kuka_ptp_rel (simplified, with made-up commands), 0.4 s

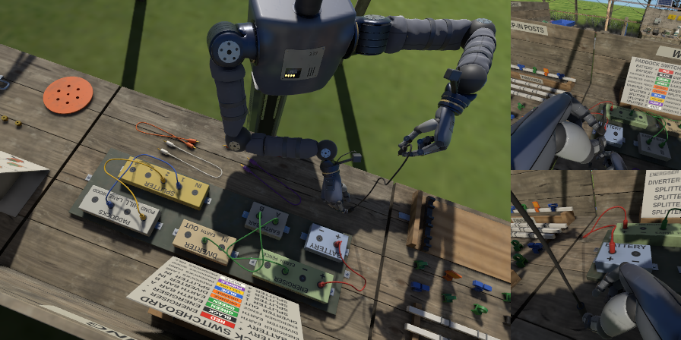R joints 23 -1 -64 95 -23 -74 113, 491 148 62, 33 59 -74, 86 -50 -2, 16, tips 15 25 125, 15 69 126, 6 43 74, -10 40 66, -21 39 60. L joints 117 82 -98 127 99 -50 63, 455 202 399, 0 -67 -74, -100 0 0, 2, tips 15 -36 124, 16 -60 126, 7 -45 63, -10 -43 56, -22 -42 51. Torso joints 792. Base. Camera 765 -330 1081, -41 16 -90, 19 98 9

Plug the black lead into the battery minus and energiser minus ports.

R: PTP_REL {A1 4.89, A2 -1.06, A3 -5.25, A4 -7.21, A5 1.74, A6 2.06, A7 7.10}
R: GRIP(16.1)
L: PTP_REL {A1 0.04, A2 0.04, A3 0.04, A4 -0.06, A5 0.13, A6 -0.06, A7 -0.11}
L: GRIP(0.0)
